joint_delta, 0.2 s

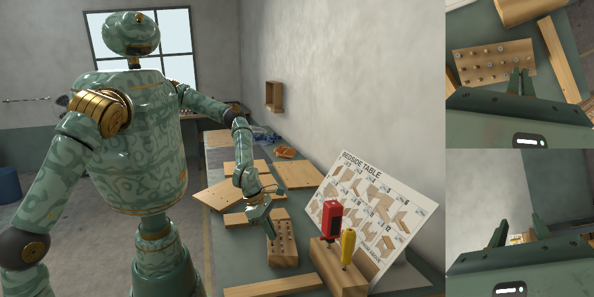R joints -20 46 -58 57 -62 -106 118, 167 -503 829, 97 -26 -1, -1 1 -100, 50. L joints 74 -7 -115 69 69 -63 -86, 463 -105 907, 39 -15 -91, -35 -94 0, 6. Torso joints 461. Base. Camera 448 -790 1443, -17 93 -32, 98 16 -7

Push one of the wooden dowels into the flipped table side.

R500500500501500500499500 L543542520600535427612494 B500500500
